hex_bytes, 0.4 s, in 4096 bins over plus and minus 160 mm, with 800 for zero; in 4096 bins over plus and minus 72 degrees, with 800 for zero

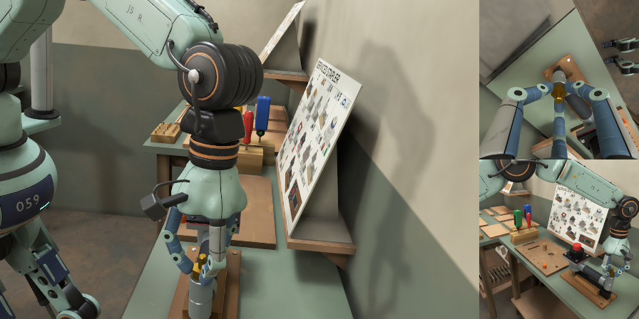R -25 316 401, -4 100 -6, -37 4 93, 21, tips 0 -19 147, 16 9 147, -16 10 147. Base. Camera 466, 3 37 93, 100 -8 0

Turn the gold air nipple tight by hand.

8027FE7FA7F880587CFA28008887AE73C78D77D8C3794781800800800
